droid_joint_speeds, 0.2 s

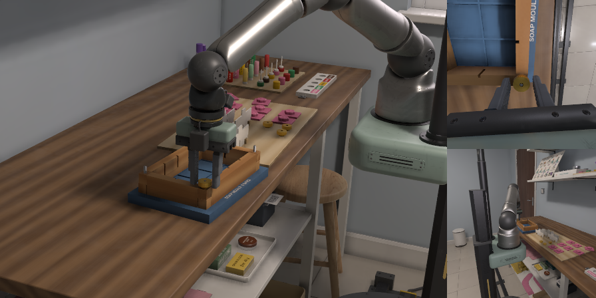R joints -63 55 1 63 -1 62 153, 336 597 82, -1 0 -100, -100 -2 1, 36. Torso joints 502. Base. Camera -175 1776 639, 35 -87 -36, -92 -39 4

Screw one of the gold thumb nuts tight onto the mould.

[0.15, 0.01, 0.31, -0.01, -0.29, 0.01, -1.40, 0.67, 0.000, 0.000, 0.000, 0.00]
